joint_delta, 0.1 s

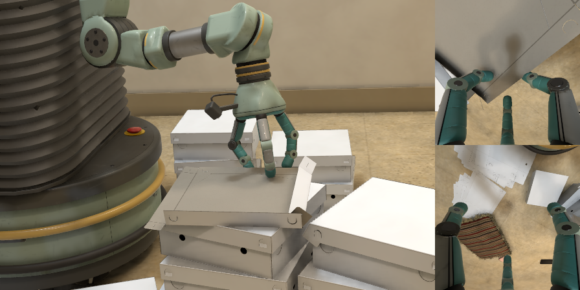R joints 72 0 -90 67 -137 99 127, 519 55 458, 0 0 -100, 0 100 0, 142, tips 0 -82 147, 71 41 147, -71 41 147. L joints 10 -1 74 100 34 -110 32, 232 538 289, 19 14 -97, -31 -93 -20, 56, tips 0 36 147, 31 -18 146, -31 -18 147. Torso joints 30. Camera 1313 662 710, -93 -18 -33, -17 98 -7

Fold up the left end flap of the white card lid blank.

R500499500499500500500500 L537506503480444457559501t500500500i500500502m500500500
